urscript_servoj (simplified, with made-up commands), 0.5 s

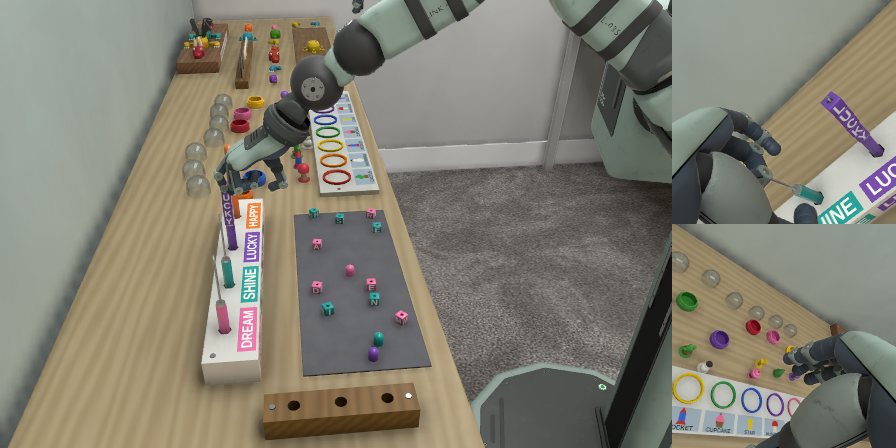R joints 156 30 36 97 58 -17 -18, 545 -266 331, 0 0 -100, 97 -26 0, 81, tips 13 -10 103, 18 89 104, 3 90 105, -11 90 102. L joints 135 -1 -6 85 2 -13 20, 648 244 177, 4 -10 -99, -93 -36 0, 30, tips 13 -11 91, 13 -71 94, 5 -37 62, -8 -33 55. Torso joints 701. Base. Camera 361 940 600, 19 -82 -54, -98 -22 -1
right: servoj([2.7296, 0.5164, 0.6260, 1.6926, 1.0098, -0.2992, -0.3165])
right: rq_move(0)
right: set_thumb([0.013, -0.010, 0.103])
right: set_index([0.018, 0.089, 0.104])
right: set_middle([0.003, 0.090, 0.105])
right: set_ring([-0.011, 0.090, 0.102])
left: servoj([2.3544, -0.0194, -0.0990, 1.4848, 0.0326, -0.2220, 0.3555])
left: rq_move(159)
left: set_thumb([0.013, -0.011, 0.091])
left: set_index([0.013, -0.071, 0.094])
left: set_middle([0.005, -0.037, 0.062])
left: set_ring([-0.008, -0.033, 0.055])
set_torso([0.701])
set_base([0.000, 0.000, 0.0000])

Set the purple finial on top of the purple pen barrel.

right: servoj([2.7277, 0.5155, 0.6259, 1.6918, 1.0088, -0.2982, -0.3162])
left: servoj([2.4115, 0.0856, -0.2482, 1.8863, -0.1216, 0.1287, 0.1007])
left: rq_move(200)
left: set_thumb([0.014, -0.018, 0.090])
left: set_index([0.014, -0.059, 0.091])
set_base([0.000, 0.000, -0.0004])
